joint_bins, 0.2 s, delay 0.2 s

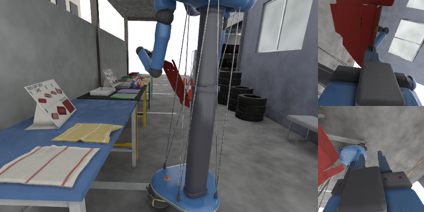R joints 32 11 97 0 -108 -32, 438 -440 994, 1 0 -100, 0 -100 0, 40. L joints 9 11 114 78 -108 32, 462 64 1229, 1 -94 -34, 0 -34 94, 2. Torso joints 839. Base. Camera -1020 677 1232, 90 -36 -26, -36 -93 3

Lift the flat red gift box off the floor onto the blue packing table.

128 128 128 128 128 128 108 129 128 126 132 129 127 0 128 128 128 128
